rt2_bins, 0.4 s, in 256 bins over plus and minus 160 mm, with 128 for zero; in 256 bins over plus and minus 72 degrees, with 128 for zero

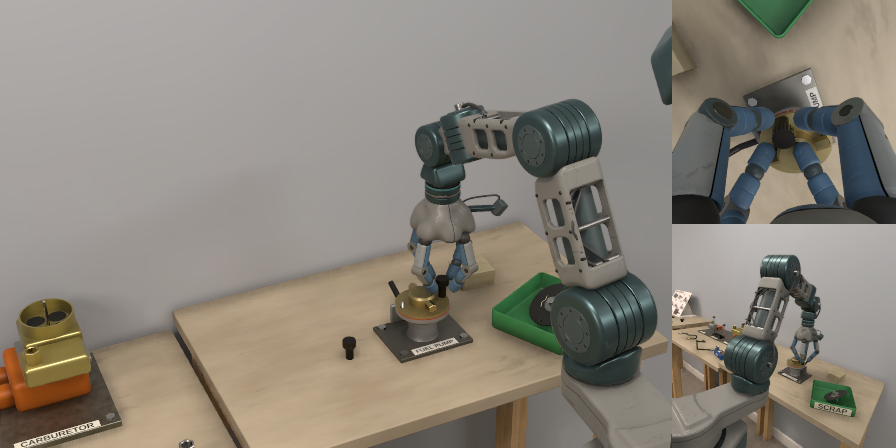R 590 -179 112, -1 0 -100, 0 100 0, 34, tips 0 -26 157, 26 0 157, 0 27 157, -27 0 157. Base. Camera -461 1125 1142, 62 -62 -48, -72 -69 -4

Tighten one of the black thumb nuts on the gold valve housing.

0 128 127 128 128 128 194 217 128 133 129 124 128 128 128 124 128 132 128 128 128 128 128
